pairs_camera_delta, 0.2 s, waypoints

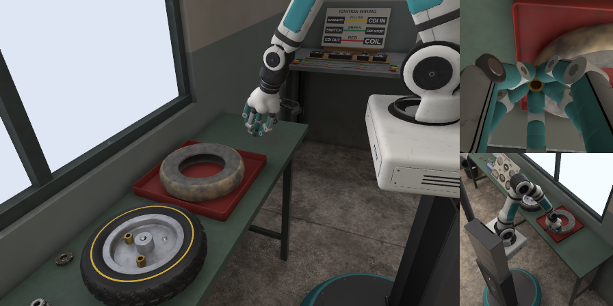R 85 -75 1021, -19 74 64, -96 0 -27, 13, tips 0 -15 146, 13 -5 146, 8 11 146, -9 12 146, -14 -5 146. Base. Camera 611, -6 -86 -51

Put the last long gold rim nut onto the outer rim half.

position x=-30 y=+26 z=-39 rotation rx=+0.2 ry=-9.5 rz=-6.6 grip=-13 thumb thumb_x=+0 thumb_y=+9 thumb_z=-5 index index_x=-14 index_y=+5 index_z=-8 middle middle_x=-9 middle_y=-11 middle_z=-8 ring ring_x=+7 ring_y=-13 ring_z=-9 little little_x=+14 little_y=+6 little_z=-9
